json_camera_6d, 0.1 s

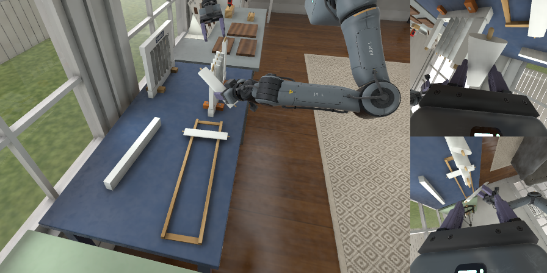R 41 -442 1053, 16 99 -5, 96 -16 -21, 70. L 71 -185 988, -44 -17 88, -73 64 -24, 47. Base. Camera 767, 0 -73 -68
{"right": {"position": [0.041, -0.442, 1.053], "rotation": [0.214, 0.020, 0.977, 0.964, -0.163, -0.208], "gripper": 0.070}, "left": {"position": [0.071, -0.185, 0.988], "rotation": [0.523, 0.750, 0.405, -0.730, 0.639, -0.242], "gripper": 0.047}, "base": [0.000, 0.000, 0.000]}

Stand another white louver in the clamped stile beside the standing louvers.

{"right": {"position": [0.034, -0.439, 1.028], "rotation": [0.162, 0.097, 0.982, 0.955, -0.267, -0.132], "gripper": 0.070}, "left": {"position": [0.078, -0.219, 0.987], "rotation": [0.447, 0.768, 0.458, -0.812, 0.563, -0.152], "gripper": 0.037}, "base": [0.000, 0.000, 0.000]}
